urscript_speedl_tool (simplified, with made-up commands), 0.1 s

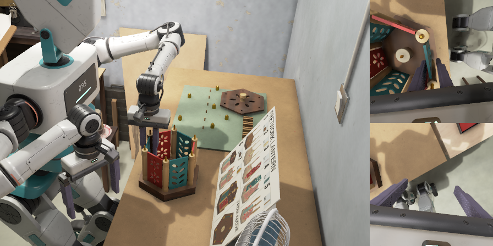R -211 800 795, 0 100 0, -71 0 -70, 128. L -84 865 1088, 0 100 0, -99 0 15, 26. Base. Camera 948, 2 56 83, 100 -4 0

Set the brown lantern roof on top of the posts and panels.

right: speedl(in_tool([0.000, 0.000, 0.000, 0.00, 0.00, 0.00]), a=5)
right: rq_move(0)
left: speedl(in_tool([0.003, -0.002, -0.179, 0.00, 0.00, 0.00]), a=5)
left: rq_move(203)
set_base([0.000, 0.000, 0.00])
